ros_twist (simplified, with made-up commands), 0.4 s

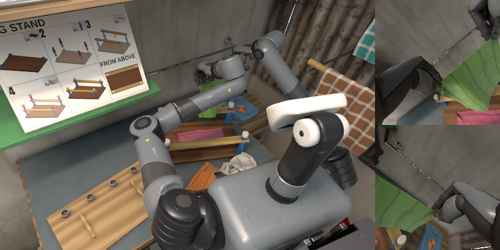R 699 -275 1135, 17 5 -98, 94 28 18, 0, tips 15 38 122, 24 48 124, 6 50 124, -13 48 121. L 625 -94 1134, 24 4 -97, -95 -18 -24, 0, tips 17 -47 123, 25 -59 124, 6 -54 125, -13 -51 121. Base. Camera -119 312 1730, 64 -30 -71, -36 -93 7

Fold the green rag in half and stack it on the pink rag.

right_twist: {linear: {x: 0.000, y: 0.000, z: 0.000}, angular: {x: 0.00, y: 0.00, z: 0.00}}
right_gripper: {position: 0.000}
right_thumb: {thumb_x: 0.000, thumb_y: 0.000, thumb_z: 0.000}
right_index: {index_x: 0.000, index_y: 0.000, index_z: 0.000}
right_middle: {middle_x: 0.000, middle_y: 0.000, middle_z: 0.000}
right_ring: {ring_x: 0.000, ring_y: 0.000, ring_z: 0.000}
left_twist: {linear: {x: 0.000, y: 0.000, z: 0.000}, angular: {x: 0.00, y: 0.00, z: 0.00}}
left_gripper: {position: 0.000}
left_thumb: {thumb_x: 0.000, thumb_y: 0.000, thumb_z: 0.000}
left_index: {index_x: 0.000, index_y: 0.000, index_z: 0.000}
left_middle: {middle_x: 0.000, middle_y: 0.000, middle_z: 0.000}
left_ring: {ring_x: 0.000, ring_y: 0.000, ring_z: 0.000}
cmd_vel: {linear: {x: 0.000, y: 0.000}, angular: {z: 0.000}}
